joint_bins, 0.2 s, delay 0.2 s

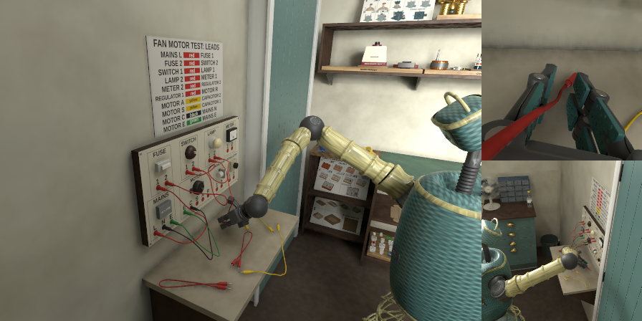R joints 120 23 51 105 -116 -80 -58, 851 -135 819, 62 -45 -64, -61 -79 -3, 26. Torso joints 420. Base. Camera 617 921 1500, 15 -93 -34, -99 -17 2

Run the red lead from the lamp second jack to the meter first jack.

129 124 123 122 126 121 135 57 128 128 128 128
